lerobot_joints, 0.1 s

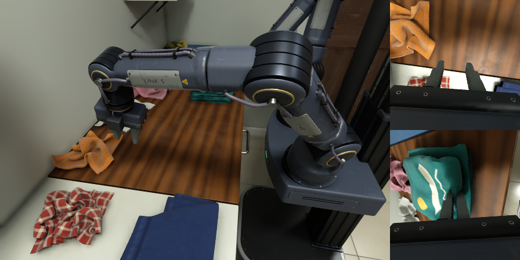R joints 41 -8 20 149 -8 -4 71, 342 -279 858, 62 0 -79, -79 0 -62, 5. L joints 22 34 30 69 -26 72 -83, 583 270 951, 17 -21 -96, -99 -2 -17, 40. Torso joints 414. Base. Camera 286 719 1349, 18 -78 -61, -98 -21 -3
{"right_j1.pos": 40.7, "right_j2.pos": -8.1, "right_j3.pos": 19.8, "right_j4.pos": 148.9, "right_j5.pos": -7.8, "right_j6.pos": -3.7, "right_j7.pos": 70.8, "right_grip.pos": 5, "left_j1.pos": 21.9, "left_j2.pos": 34.5, "left_j3.pos": 29.8, "left_j4.pos": 68.7, "left_j5.pos": -25.7, "left_j6.pos": 72.3, "left_j7.pos": -83.2, "left_grip.pos": 36, "t1.pos": 413.5, "forward.pos": 0.0, "left.pos": 0.0, "turn_left.pos": 0.0}

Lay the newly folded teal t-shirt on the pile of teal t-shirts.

{"right_j1.pos": 40.7, "right_j2.pos": -7.9, "right_j3.pos": 19.7, "right_j4.pos": 148.7, "right_j5.pos": -7.8, "right_j6.pos": -3.4, "right_j7.pos": 70.8, "right_grip.pos": 17, "left_j1.pos": 21.8, "left_j2.pos": 34.6, "left_j3.pos": 29.8, "left_j4.pos": 68.5, "left_j5.pos": -25.7, "left_j6.pos": 72.3, "left_j7.pos": -83.2, "left_grip.pos": 36, "t1.pos": 413.3, "forward.pos": 0.0, "left.pos": 0.1, "turn_left.pos": 0.0}
